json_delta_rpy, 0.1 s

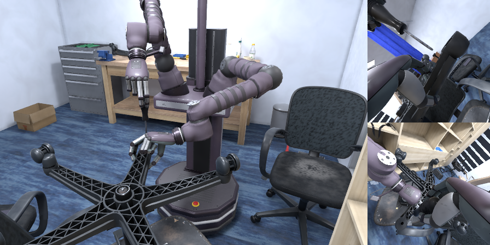R 645 -12 1084, -1 -1 -100, 88 47 -2, 28, tips 18 19 140, 22 62 141, 6 62 141, -9 36 57, -23 36 52. L 723 2 884, 46 -45 -77, -19 80 -58, 44, tips 15 -8 140, 24 -66 141, 6 -69 141, -9 -36 58, -23 -36 52. Camera 1365 404 1370, -86 -32 -41, -34 94 0

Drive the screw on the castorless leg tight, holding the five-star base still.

{"right": {"position": {"x": 0.0, "y": -1.0, "z": 0.3}, "rotation": {"roll": -0.1, "pitch": -0.1, "yaw": 9.5}, "grip": 0.11}, "left": {"position": {"x": 0.2, "y": -0.4, "z": -0.2}, "grip": 0.26}}
